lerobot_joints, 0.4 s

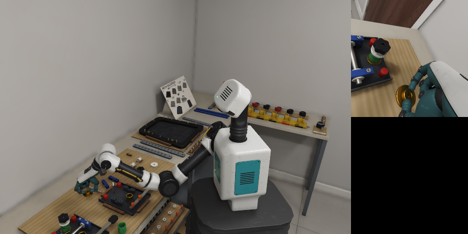R joints 47 -9 82 -6 -88 -3, 644 -159 922, 0 0 -100, 100 9 0, 9, tips 19 30 106, 19 63 109, 7 45 63, -10 43 56, -22 42 51. Torso joints 300. Base. Camera 380 873 1773, -12 -90 -42, -99 12 2
{"j1.pos": 46.9, "j2.pos": -8.9, "j3.pos": 82.5, "j4.pos": -5.8, "j5.pos": -88.5, "j6.pos": -3.0, "grip.pos": 9, "thumb_x.pos": 19.0, "thumb_y.pos": 30.1, "thumb_z.pos": 106.4, "index_x.pos": 19.0, "index_y.pos": 62.8, "index_z.pos": 108.6, "middle_x.pos": 6.6, "middle_y.pos": 44.7, "middle_z.pos": 63.1, "ring_x.pos": -10.5, "ring_y.pos": 43.1, "ring_z.pos": 55.6, "little_x.pos": -22.0, "little_y.pos": 42.0, "little_z.pos": 50.6, "t1.pos": 300.1, "forward.pos": 0.0, "left.pos": 0.0, "turn_left.pos": 0.0}

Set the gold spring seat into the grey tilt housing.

{"j1.pos": 47.0, "j2.pos": -8.9, "j3.pos": 82.2, "j4.pos": -5.8, "j5.pos": -88.4, "j6.pos": -2.9, "grip.pos": 0, "thumb_x.pos": 18.7, "thumb_y.pos": 39.3, "thumb_z.pos": 101.8, "index_x.pos": 20.2, "index_y.pos": 50.9, "index_z.pos": 102.4, "middle_x.pos": 6.6, "middle_y.pos": 44.2, "middle_z.pos": 63.8, "ring_x.pos": -10.7, "ring_y.pos": 43.5, "ring_z.pos": 55.4, "little_x.pos": -21.6, "little_y.pos": 42.0, "little_z.pos": 50.6, "t1.pos": 300.1, "forward.pos": -56.0, "left.pos": -65.6, "turn_left.pos": 0.1}
